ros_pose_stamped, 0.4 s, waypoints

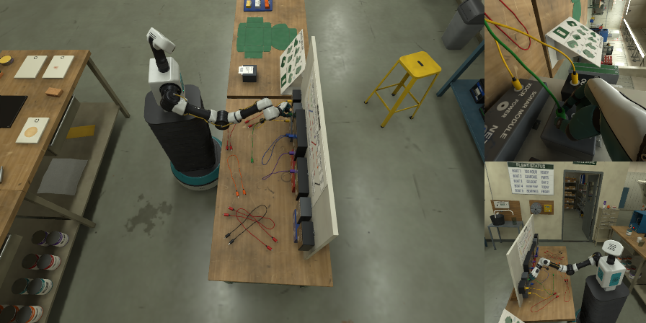R 741 -231 205, 74 -9 -67, 13 99 0, 2, tips 19 36 124, 16 61 125, 7 45 62, -10 43 56, -22 42 51. Base. Camera 372 -1252 1562, 1 47 -88, 99 -12 -5
pose: {position: {x: 0.7408, y: -0.2309, z: 0.2046}, orientation: {x: 0.058, y: 0.911, z: -0.026, w: 0.407}}
gripper: {position: 0.0017}
thumb: {thumb_x: 0.0190, thumb_y: 0.0364, thumb_z: 0.1237}
index: {index_x: 0.0160, index_y: 0.0614, index_z: 0.1251}
middle: {middle_x: 0.0069, middle_y: 0.0447, middle_z: 0.0622}
ring: {ring_x: -0.0099, ring_y: 0.0433, ring_z: 0.0560}
little: {little_x: -0.0219, little_y: 0.0420, little_z: 0.0507}
base: {forward: 0.0000, left: 0.0000, turn_left: 0.000}

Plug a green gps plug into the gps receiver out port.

pose: {position: {x: 0.7449, y: -0.2328, z: 0.2037}, orientation: {x: 0.060, y: 0.909, z: -0.027, w: 0.411}}
gripper: {position: 0.0142}
thumb: {thumb_x: 0.0176, thumb_y: 0.0242, thumb_z: 0.1242}
index: {index_x: 0.0147, index_y: 0.0713, index_z: 0.1257}
middle: {middle_x: 0.0069, middle_y: 0.0447, middle_z: 0.0642}
ring: {ring_x: -0.0099, ring_y: 0.0423, ring_z: 0.0580}
little: {little_x: -0.0219, little_y: 0.0410, little_z: 0.0517}
base: {forward: 0.0001, left: 0.0005, turn_left: 0.000}
